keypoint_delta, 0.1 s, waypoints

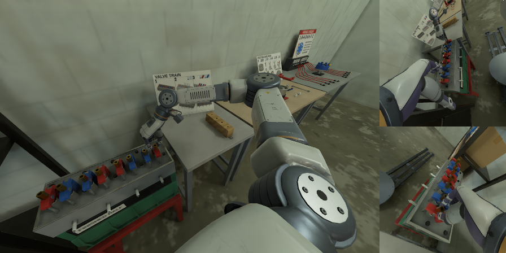R -154 427 372, 1 100 0, -84 1 -54, 4, tips 13 33 124, 16 59 125, 7 45 63, -10 42 56, -22 42 51. L -449 230 9, 0 100 1, -50 1 -87, 96, tips 15 12 123, 21 -106 124, 4 -106 125, -13 -107 122, -28 -104 102. Base. Head -40 40. Camera 550, 0 65 76, 100 0 0

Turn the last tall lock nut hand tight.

R502499498497501486498501514t505517495i502484494m500500500r500500500l501499501 L500500501501499499501500499 B500500500 E501500
